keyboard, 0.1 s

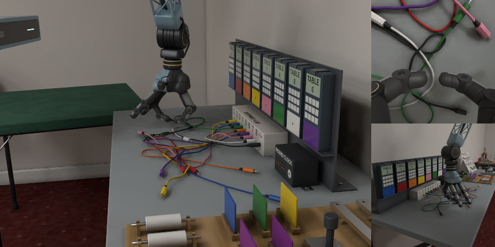R -55 375 1380, -5 100 2, -92 -5 39, 16, tips 0 -21 158, 30 125 156, 0 19 160, -30 122 159. Base. Camera 411, -1 27 96, 100 3 0

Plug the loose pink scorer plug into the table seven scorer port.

> d2 f4 w7 e1 x1
